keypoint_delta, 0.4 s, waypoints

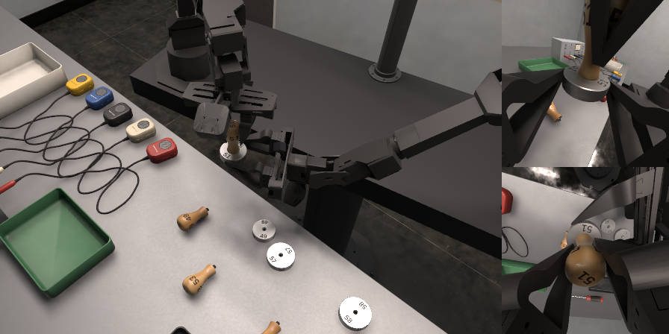R -35 540 522, 1 100 -2, 97 -2 -24, 26. L -34 580 522, -98 1 21, 21 -1 98, 51. Camera 756, 0 76 65, 100 1 0

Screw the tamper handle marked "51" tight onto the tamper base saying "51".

R500500500529500521471500479 L500500500498501490502500511
